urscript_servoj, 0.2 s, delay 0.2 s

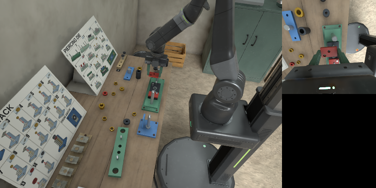R joints 19 30 110 0 40 -106, 385 -184 110, 0 0 -100, -100 6 0, 54. Torso joints 465. Base. Camera 381 665 775, 6 -71 -70, -99 -14 6
servoj([0.3393, 0.5303, 1.9141, 0.0023, 0.6931, -1.8519])
rq_move(130)
set_torso([0.465])
set_base([0.000, 0.000, 0.0000])

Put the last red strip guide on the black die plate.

servoj([0.3425, 0.5697, 1.9901, 0.0030, 0.5775, -1.8473])
rq_move(153)
